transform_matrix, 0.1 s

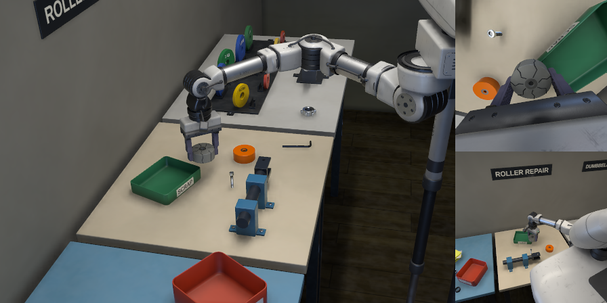R 816 -125 85, 0 0 -100, 91 41 0, 69. Base. Camera 674 1361 984, 4 -86 -52, -100 -2 -5
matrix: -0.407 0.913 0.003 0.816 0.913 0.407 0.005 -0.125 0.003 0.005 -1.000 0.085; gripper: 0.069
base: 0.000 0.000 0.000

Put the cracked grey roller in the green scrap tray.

matrix: -0.561 0.828 0.010 0.848 0.828 0.561 0.003 -0.111 -0.003 0.010 -1.000 0.085; gripper: 0.059
